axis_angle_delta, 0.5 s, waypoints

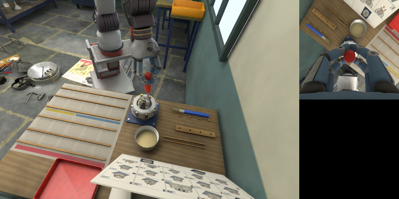R 863 9 256, 30 2 -95, 8 -100 0, 0, tips 20 -4 143, 18 7 145, -18 9 146, -18 -9 146. Camera 1223 -175 626, -56 31 -77, 43 90 5

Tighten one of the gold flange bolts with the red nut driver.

position: 0.3 0.3 0.1; rotation: 0.00 -0.03 -1.00 48.3; thumb: -0.2 2.5 -1.8; index: 0.0 -4.0 -3.2; middle: 0.0 -4.2 -3.3; ring: 0.0 4.3 -3.4
